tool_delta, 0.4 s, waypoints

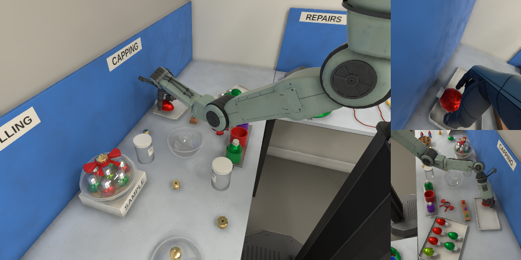R -168 664 1012, -23 97 10, 40 0 91, 48, tips 19 10 149, 19 103 150, 8 52 90, -14 49 79. Base. Camera 713, -1 64 77, 100 1 0

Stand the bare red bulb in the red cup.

R500500500500500500491t500508500i500497500m500500500r500500500 B500500500
